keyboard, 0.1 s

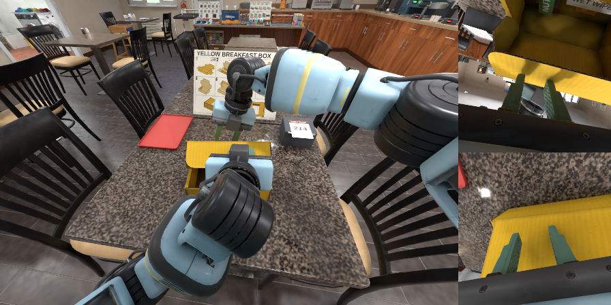R -14 333 394, -26 96 0, 96 26 2, 42. L 30 268 276, 13 41 90, -99 5 11, 30. Base. Head 0 44. Camera 1220, 0 69 72, 100 0 0

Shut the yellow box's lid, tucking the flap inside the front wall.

R> r1 s4 L> f7 s3
